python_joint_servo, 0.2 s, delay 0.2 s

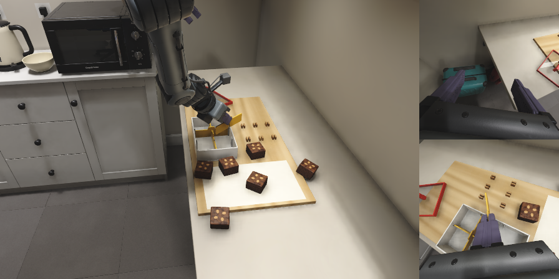R joints 2 72 -77 110 28 -21 -123, 309 -333 110, 65 19 -73, 28 -96 0, 2. L joints 21 66 -42 84 -36 14 -136, 523 385 221, 49 -54 -68, -74 -67 0, 94. Torso joints 652. Base. Camera -89 -1013 626, 36 71 -61, 89 -45 0
right.servo_j([0.026, 1.253, -1.336, 1.915, 0.486, -0.362, -2.145])
right.gripper.move(0.002)
left.servo_j([0.367, 1.148, -0.742, 1.472, -0.622, 0.239, -2.377])
left.gripper.move(0.094)
torso.move(0.652)
base.move(0.000, 0.000, 0.000)

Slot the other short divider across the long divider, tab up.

right.servo_j([-0.042, 1.169, -1.387, 1.953, 0.763, -0.576, -2.131])
right.gripper.move(0.000)
